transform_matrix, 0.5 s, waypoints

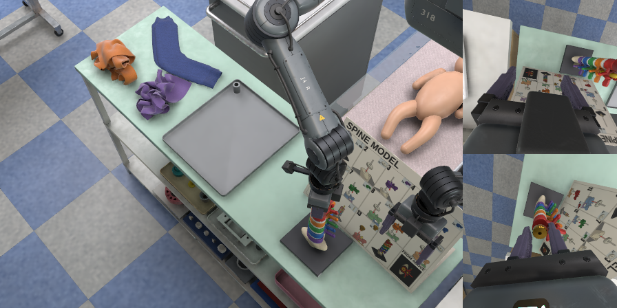R 449 -26 264, 0 0 -100, -87 -49 0, 35. L 393 181 292, 29 0 -96, 0 -100 0, 94. Base. Camera 949 312 1504, -31 -42 -85, -73 68 -7
right matrix: 0.487 -0.873 -0.002 0.449 -0.873 -0.487 -0.001 -0.026 0.000 0.002 -1.000 0.264; gripper: 0.035
left matrix: 0.956 0.000 0.293 0.393 0.000 -1.000 0.000 0.181 0.293 0.000 -0.956 0.292; gripper: 0.094
base: 0.000 0.000 0.000

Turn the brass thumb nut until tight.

right matrix: 0.993 0.114 0.001 0.449 0.114 -0.993 -0.002 -0.027 0.001 0.002 -1.000 0.264
left matrix: 0.956 0.001 0.293 0.393 0.001 -1.000 0.000 0.181 0.293 0.000 -0.956 0.292
